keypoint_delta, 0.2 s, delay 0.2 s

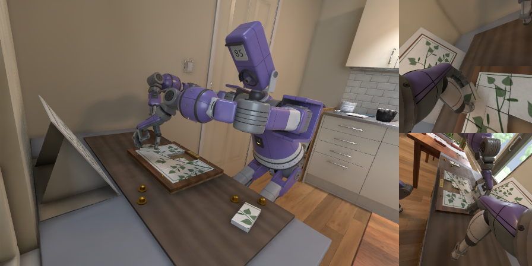R -201 253 975, 1 100 0, 20 0 -98, 96, tips 15 -11 123, 24 105 124, 6 105 125, -10 40 66. L -175 298 712, 3 100 -6, 100 -4 -6, 45, tips 15 -16 124, 24 -76 125, 7 -76 125, -10 -42 56. Base. Camera 383, 3 30 95, 99 -11 0

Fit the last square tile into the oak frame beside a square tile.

R500500500500500500500500500t500500500i500500500r500500500 L609502537492494463539504510t500489499i499506499m500506499r500500500 B500500500
